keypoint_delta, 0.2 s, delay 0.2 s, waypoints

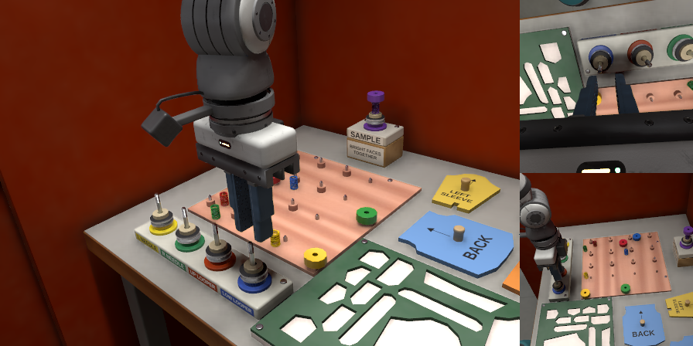R -33 285 443, 0 100 0, -68 0 73, 22. Base. Camera 368, -4 45 89, 100 9 0

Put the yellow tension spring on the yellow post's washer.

R520528569495500494504500502 B500500500
